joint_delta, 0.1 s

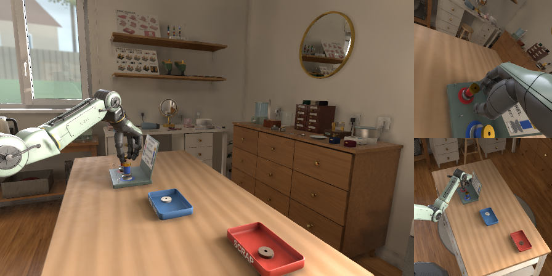R joints -62 34 83 6 -80 -9, 378 636 84, 0 0 -100, 31 95 0, 36, tips 20 28 149, 31 84 150, 8 83 150, -13 50 69. Torso joints 591. Base. Camera 698 -331 345, 0 98 -18, 100 0 2

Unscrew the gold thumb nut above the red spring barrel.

R496485526497487505516t499493500i499511500m500508500r500500508 B500500500
